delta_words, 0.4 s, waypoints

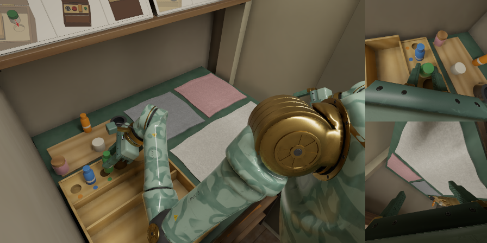R 392 524 601, -58 70 42, 5 54 -84, 110. L -206 603 455, -70 71 -13, -18 0 98, 28. Base. Camera 1495, 3 69 72, 100 -4 0

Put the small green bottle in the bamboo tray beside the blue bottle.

R right 0 L left 9 down 10 near 3 tipnear 2 tipleft 9 close 9 B500500500
